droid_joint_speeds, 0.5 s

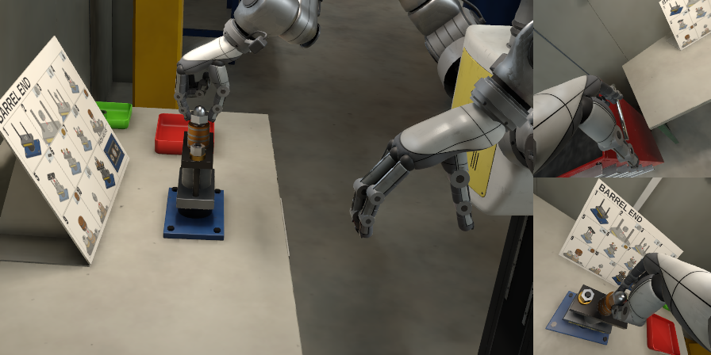R joints 132 43 -118 118 82 -60 114, 625 -40 209, 0 -1 -100, 97 -23 0, 13, tips 15 28 133, 19 69 136, 7 47 73, -11 44 65. L joints -8 88 54 123 95 -98 30, 417 530 319, 0 0 -100, -100 0 0, 104, tips 9 10 133, 25 -112 135, 7 -113 135, -11 -113 131. Torso joints 588. Base. Camera 725 1292 750, -16 -88 -44, -99 13 8

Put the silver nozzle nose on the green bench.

[-0.18, 0.35, 0.04, -0.03, 0.15, 0.93, -1.88, 1.00, 0.000, 0.000, 0.000, 0.000, 0.000, 0.000, 0.000, 0.001, -0.007, 0.000, 0.002, -0.006, 0.00, -0.01, 0.00, 0.01, 0.00, 0.00, 0.00, 0.00, 0.000, 0.000, 0.000, 0.000, 0.000, 0.000, 0.000, 0.000, 0.000, 0.000, 0.000, 0.000, 0.003, 0.000, 0.000, 0.002]
